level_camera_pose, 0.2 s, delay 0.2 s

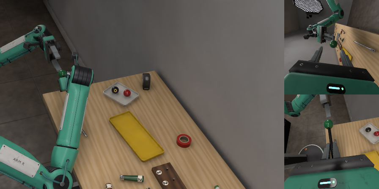R -202 1059 1294, -30 73 61, 90 1 44, 9. L -266 1045 1429, 46 6 -89, 2 100 8, 60. Camera 1265, 5 64 77, 100 -8 0
R450765574470573561590501544009 L434761607546506411502600508060

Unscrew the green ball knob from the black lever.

R449764573470573561590501544000 L434762606544507410506599511060
